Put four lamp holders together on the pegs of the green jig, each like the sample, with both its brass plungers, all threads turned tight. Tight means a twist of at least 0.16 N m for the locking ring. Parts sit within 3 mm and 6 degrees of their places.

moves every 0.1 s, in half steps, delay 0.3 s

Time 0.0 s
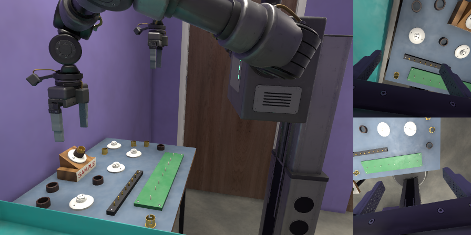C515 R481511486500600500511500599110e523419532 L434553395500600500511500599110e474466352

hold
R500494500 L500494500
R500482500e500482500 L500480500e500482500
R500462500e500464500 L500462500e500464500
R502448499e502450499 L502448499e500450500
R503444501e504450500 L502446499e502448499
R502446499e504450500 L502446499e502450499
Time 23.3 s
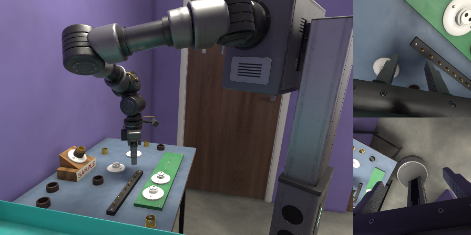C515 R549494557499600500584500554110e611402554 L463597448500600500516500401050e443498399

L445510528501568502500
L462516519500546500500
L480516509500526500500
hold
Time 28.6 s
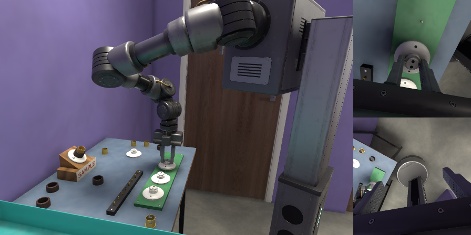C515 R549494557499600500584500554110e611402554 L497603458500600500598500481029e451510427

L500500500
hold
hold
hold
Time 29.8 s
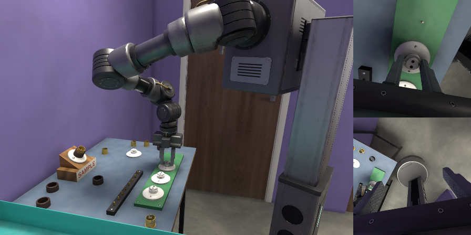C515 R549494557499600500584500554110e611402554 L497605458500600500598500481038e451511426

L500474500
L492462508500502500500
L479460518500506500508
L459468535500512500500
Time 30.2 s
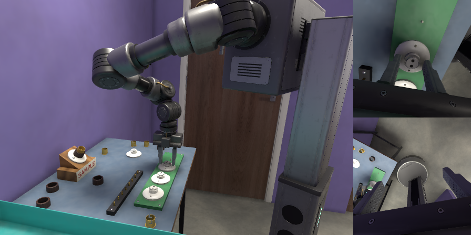C515 R549494557499600500584500554110e611402554 L497604458500600500598500481042e451511426

L436484554500516500500
L419496570500520500500
L408500579500524500500e497470519
L405500583500526500500
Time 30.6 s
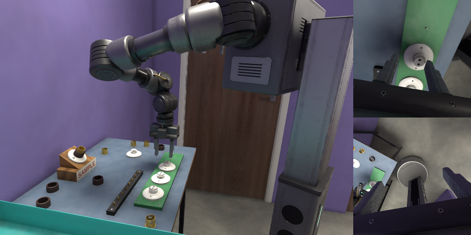C515 R549494557499600500584500554110e611402554 L492597462500600500597500476050e449504427

L403500583500526500500
L410500578500524500500
L416502573501522502500
L435510556501518502500
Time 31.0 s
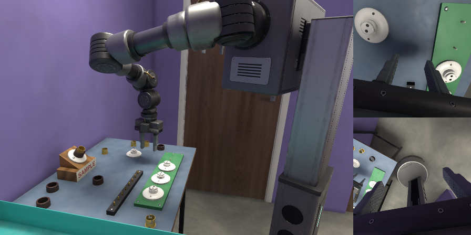C515 R549494557499600500584500554110e611402554 L474597477500600500592500461050e448499430

L455518537501512502500
L477516518
hold
L500502500
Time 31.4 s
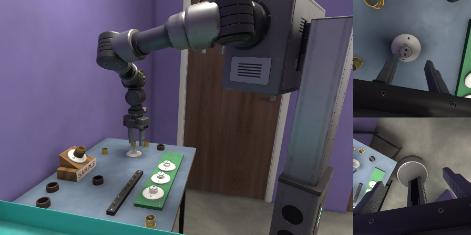C515 R549494557499600500584500554110e611402554 L459598491500600499586500448050e451497439

hold
hold
L500508500
L500516500
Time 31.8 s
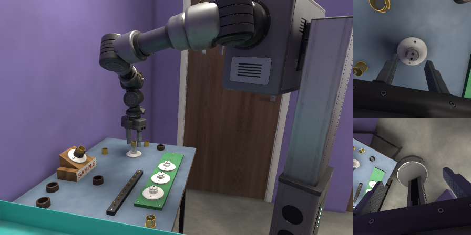C515 R549494557499600500584500554110e611402554 L457600492500600500585500447050e453498441

L500528500
L500532500e509514505
L502532499
L500524500
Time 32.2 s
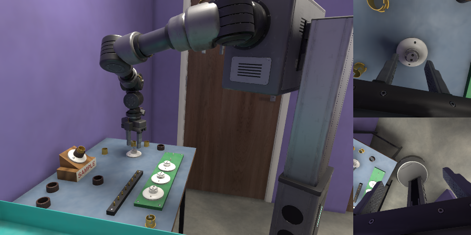C515 R549494557499600500584500554110e611402554 L457602492500600500585500447050e453500441

L500514500
L500506500502500499460
L500502500502502499460
L500502500500500500460
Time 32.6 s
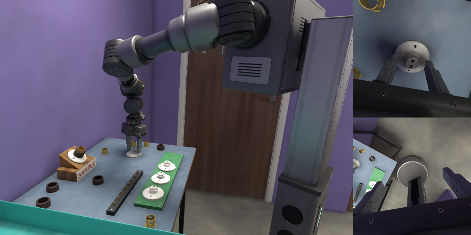C515 R549494557499600500584500554110e611402554 L457608492500600500585500447050e455503442

L500500500500500500462
hold
hold
L500498500
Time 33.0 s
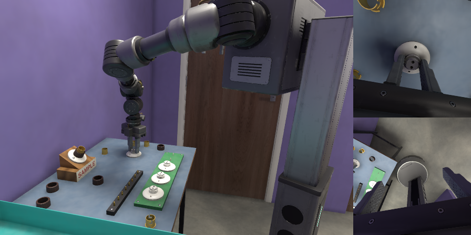C515 R549494557499600500584500554110e611402554 L457608492500600500585500447029e455503442

L502484499
L506466498500498500500
L524448494500494500500
L547440488500490500500
L581456480500482500500
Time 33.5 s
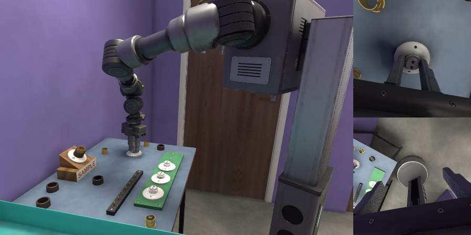C515 R549494557500600500584500554110e611402554 L457606492500600500585500447029e454503442

L604478474497476499500e500502500
L624496470497472499500e509516511
L626500469500470500500
L623502471500472500500
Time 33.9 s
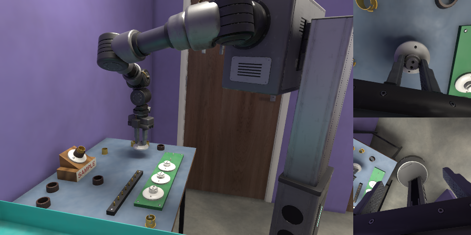C515 R549494557500600500584500554110e611402554 L468597489500600501589501455029e451498439

L610506472499474498500e526514541
L583512480499480498500e525504542
L553520486499488498500
L525516493499494498500
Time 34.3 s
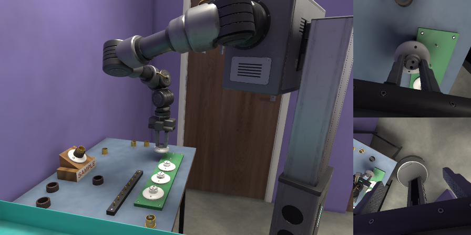C515 R549494557500600500584500554110e611402554 L492597484499600501596501473029e454503442

hold
hold
hold
hold
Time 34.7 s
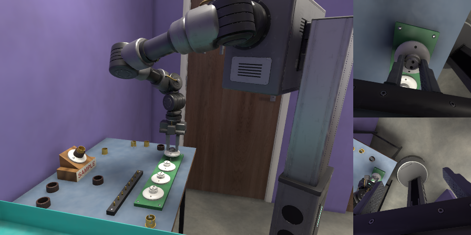C515 R549494557499600500584500554110e611402554 L502600481500600500598500481029e458505447

L501502502
L500506500
L500510500
L500512500
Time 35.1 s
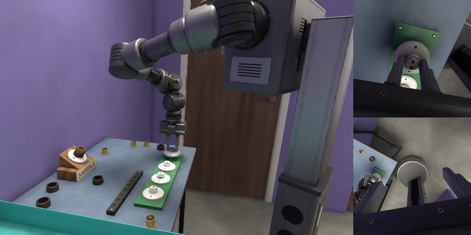C515 R549494557499600500584500554110e611402554 L502600481500600500598500481029e458505447

L500512500
L500512500
L500512500
L502512499
